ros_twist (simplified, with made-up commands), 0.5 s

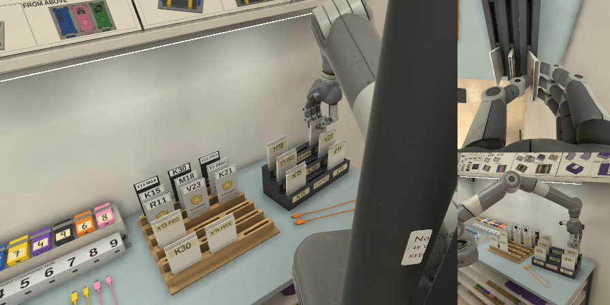R 784 -74 212, 15 10 -98, 83 53 18, 8, tips 0 -16 176, 30 15 178, 0 15 179, -30 15 178. Camera -204 263 735, 85 2 -53, -5 -99 -11

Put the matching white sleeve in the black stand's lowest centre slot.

twist: {linear: {x: 0.000, y: 0.000, z: 0.027}, angular: {x: 0.00, y: 0.00, z: 0.00}}
gripper: {position: 0.012}
thumb: {thumb_x: 0.000, thumb_y: -0.003, thumb_z: 0.000}
index: {index_x: 0.000, index_y: 0.002, index_z: 0.000}
middle: {middle_x: 0.000, middle_y: 0.003, middle_z: 0.000}
ring: {ring_x: 0.000, ring_y: 0.000, ring_z: 0.000}
